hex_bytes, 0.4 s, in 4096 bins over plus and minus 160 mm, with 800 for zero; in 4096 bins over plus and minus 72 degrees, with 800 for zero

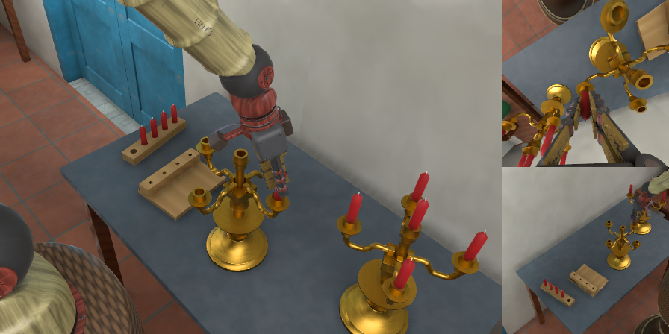R 84 643 622, 27 96 9, -33 0 94, 16. Base. Camera 1700, 3 70 72, 100 -4 0

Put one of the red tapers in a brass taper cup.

800800800800800800C48800800800
